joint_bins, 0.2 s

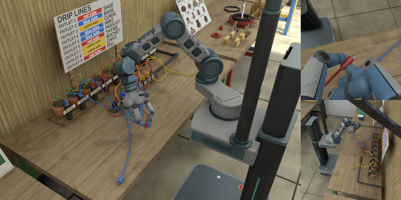R joints 30 -71 35 99 -48 51 47, 338 272 100, -48 21 -85, 77 56 -30, 4, tips 0 -25 160, -17 0 123, 0 -1 146, 23 0 94. Torso joints 551. Base. Camera -217 1057 916, 45 -68 -58, -84 -54 -1

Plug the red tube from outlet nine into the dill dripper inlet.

144 114 105 135 148 150 102 0 128 128 128 128 128 128 128 128 128 128 128 128 128 128 128 128
